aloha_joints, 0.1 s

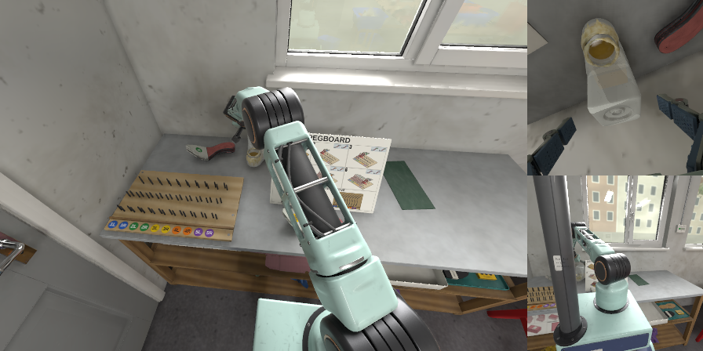R joints -29 62 -5 61 -43 32 74, 782 253 164, 63 -15 -76, 22 97 0, 135. Torso joints 407. Base. Head 6 49. Camera -2 143 760, 66 7 -75, 10 -99 0
[-0.512, 1.084, -0.079, 1.067, -0.754, 0.563, 1.283, 0.98, 0.407, 0.000, 0.000, 0.000, 0.101, 0.852]

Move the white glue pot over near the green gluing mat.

[-0.494, 1.143, -0.071, 1.000, -0.749, 0.559, 1.263, 0.98, 0.407, 0.000, 0.000, 0.000, 0.098, 0.850]
